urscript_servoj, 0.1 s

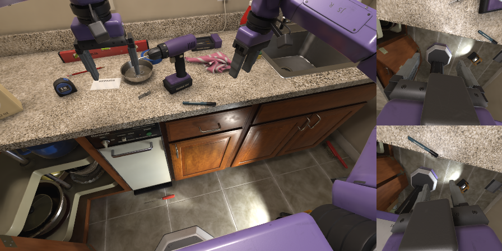R joints 123 54 77 89 71 123 150, 522 -282 196, 3 11 -99, 39 -92 -9, 50. L joints 147 3 37 68 11 -104 66, 537 73 242, 0 0 -100, 0 -100 0, 94. Torso joints 712. Camera 123 -18 506, 59 -14 -80, -24 -97 0
servoj([2.1488, 0.9487, 1.3363, 1.5544, 1.2310, 2.1428, 2.6223]) # right
rq_move(119) # right
servoj([2.5652, 0.0586, 0.6504, 1.1891, 0.1931, -1.8224, 1.1435]) # left
rq_move(0) # left
set_torso([0.712])

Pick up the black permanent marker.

servoj([2.0128, 0.8662, 1.4022, 1.4984, 1.3295, 1.9469, 2.4731]) # right
